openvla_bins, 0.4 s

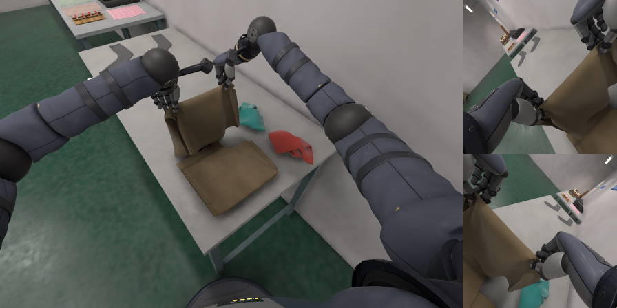R -25 -237 690, -5 57 82, -79 -52 32, 0, tips 23 35 124, 22 52 126, 3 47 126, -13 47 122, -28 49 109. L -174 -146 618, -4 57 82, 38 77 -51, 1, tips 13 -34 124, 21 -50 125, 3 -51 127, -13 -48 122, -27 -49 110. Base. Head -12 52. Camera 1454, 0 -62 -79

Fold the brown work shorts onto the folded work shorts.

142 153 131 134 126 130 0 128 128 128 128 128 128 128 128 128 128 128 128 128 128 128 142 152 131 133 126 129 0 128 128 128 128 128 128 128 128 128 128 128 128 128 128 128 128 128 128 128 128
